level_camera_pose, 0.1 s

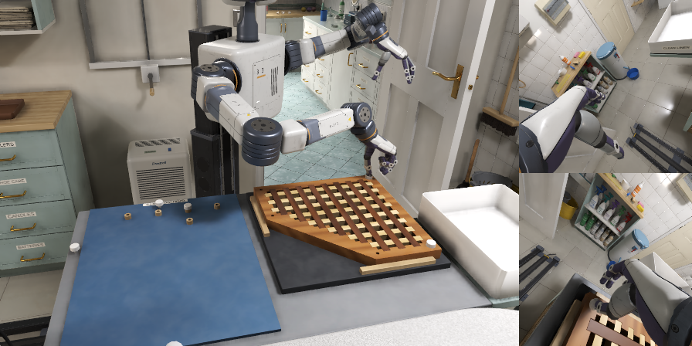R 370 629 1179, -1 100 -1, 98 1 22, 33, tips 14 22 125, 24 70 125, 6 69 125, -10 40 66, -22 39 60. L 462 420 1465, 0 100 0, -95 0 31, 96, tips 15 12 123, 21 -106 124, 4 -106 125, -13 -107 122, -28 -104 102. Base. Camera 700, 0 48 88, 100 -1 0
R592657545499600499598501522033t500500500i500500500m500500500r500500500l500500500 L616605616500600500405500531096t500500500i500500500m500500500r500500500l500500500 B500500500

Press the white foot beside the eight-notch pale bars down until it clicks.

R591654543500600500598500522031t501502500i500500501m500501500
